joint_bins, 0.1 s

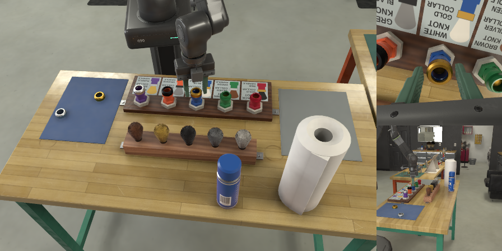R joints -24 45 101 0 34 -163, 481 114 851, 0 0 -100, -12 99 0, 45. Torso joints 482. Camera 1212 88 1566, -64 -1 -77, 6 100 -6

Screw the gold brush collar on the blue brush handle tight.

128 128 128 128 128 126 68 128
